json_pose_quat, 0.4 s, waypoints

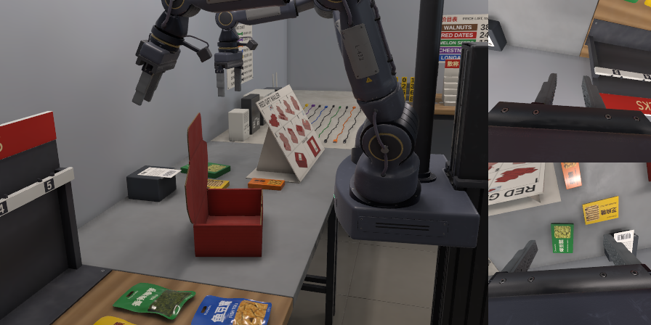R 532 -266 307, 0 0 -100, 22 98 0, 107. L 587 276 375, 45 2 -89, -1 100 2, 40. Base. Camera 138 1257 545, 22 -93 -29, -98 -22 -2
{"right": {"position": [0.532, -0.266, 0.307], "rotation": [0.001, 0.111, 0.994, 0.000], "gripper": 0.107}, "left": {"position": [0.587, 0.276, 0.375], "rotation": [0.233, -0.004, 0.972, 0.010], "gripper": 0.040}, "base": [0.000, 0.000, 0.000]}

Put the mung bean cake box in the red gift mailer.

{"right": {"position": [0.533, -0.268, 0.307], "rotation": [0.001, 0.111, 0.994, 0.001]}, "left": {"position": [0.587, 0.275, 0.376]}, "base": [0.070, -0.036, -0.071]}
